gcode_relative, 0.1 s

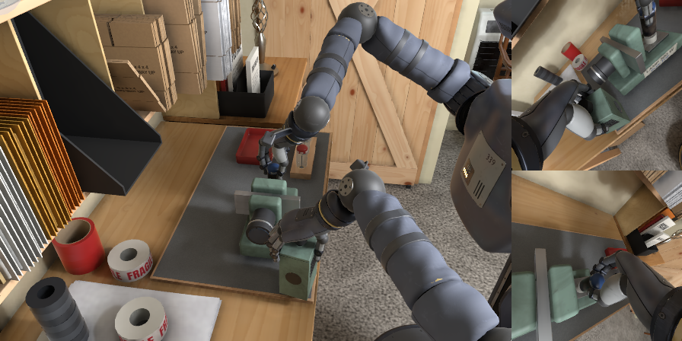R 548 -104 145, 0 0 -100, 67 -74 0, 23, tips 15 27 124, 25 65 126, 6 65 125, -10 41 57, -21 41 52. L 491 137 126, 0 0 -100, -95 31 0, 53, tips 15 -14 124, 22 -82 125, 4 -82 125, -12 -82 122, -27 -82 109. Base. Camera 520 702 751, 7 -80 -60, -100 -6 -4

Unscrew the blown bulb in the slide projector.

T1 G91 G1 X-0.5 Y0.2 Z0.0 A0.2 B0.2 C11.9 S8.1
T2 G91 G1 X0.0 Y0.0 Z0.0 A0.0 B0.0 C0.0 S38.2
